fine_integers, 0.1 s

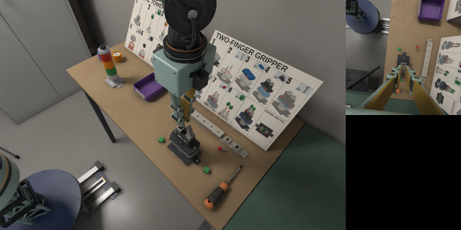R 687 -484 202, 0 -1 -100, 100 0 0, 13. Base. Camera 428 -722 687, 40 44 -80, 73 -69 -1
68710,-48393,20196,22166,22136,-53,1258,0,0,0

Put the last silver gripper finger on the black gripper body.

68711,-48394,19896,22164,22135,-50,0,-10,-6,0
